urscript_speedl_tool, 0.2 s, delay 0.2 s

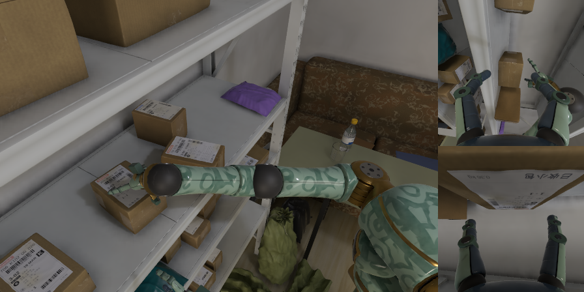R -218 521 488, -65 55 53, -60 5 -80, 83, tips 0 -50 97, 0 50 97. L -110 587 273, -79 8 60, -8 -100 3, 49, tips 0 30 96, 0 -30 97. Camera 640, 0 65 76, 100 0 0

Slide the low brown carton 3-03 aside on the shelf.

speedl(in_tool([0.002, -0.001, 0.005, 0.02, 0.04, 0.03]), a=5) # right
rq_move(0) # right
set_thumb([0.000, 0.000, 0.000]) # right
set_index([0.000, 0.000, 0.000]) # right
speedl(in_tool([0.000, 0.000, 0.000, 0.00, 0.00, 0.00]), a=5) # left
rq_move(104) # left
set_thumb([0.000, 0.000, 0.000]) # left
set_index([0.000, 0.000, 0.000]) # left
